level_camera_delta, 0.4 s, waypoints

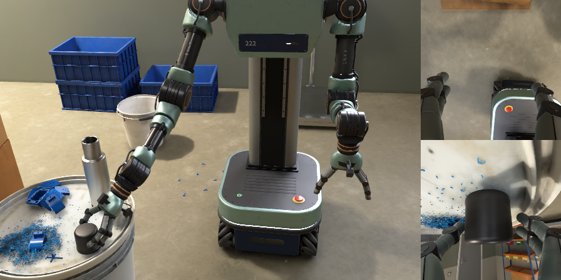R -406 866 988, -62 63 -47, 60 0 -80, 82, tips 0 -50 146, 12 48 147, -12 48 147. L 368 807 1079, 0 100 0, -98 0 18, 126, tips 0 75 145, 12 -74 147, -12 -74 147. Camera 1317, -2 49 87, 100 4 0

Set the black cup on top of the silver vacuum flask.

R500500500501500500473t500507500i500490500m500489500 L501501500500500500500
